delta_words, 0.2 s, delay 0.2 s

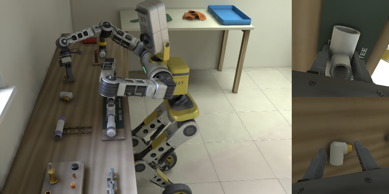R -405 834 1558, 25 89 -40, 17 -44 -88, 55. L -178 919 1507, 0 100 0, 100 0 10, 40. Base. Camera 953, 1 52 85, 100 -2 0

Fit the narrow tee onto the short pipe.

R left 28 down 10 near 15 tipaway 13 cw 10 tipleft 6 L right 0 tipaway 0 close 10 B500500500
